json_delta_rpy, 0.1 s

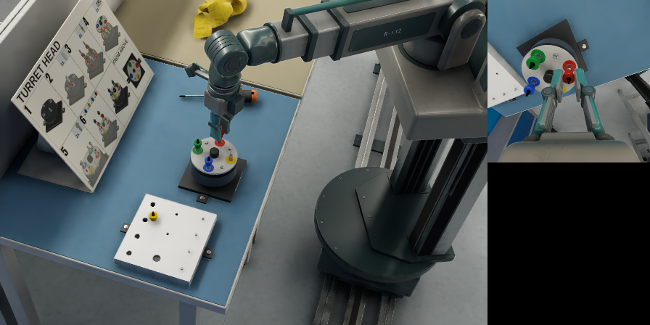R 578 179 917, 1 0 -100, -74 -68 -1, 17. Camera 724 1187 2065, -13 -62 -78, -99 12 7

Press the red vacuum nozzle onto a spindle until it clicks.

{"arm": {"position": {"x": 0.3, "y": -0.3, "z": -2.5}, "grip": 0.00}}
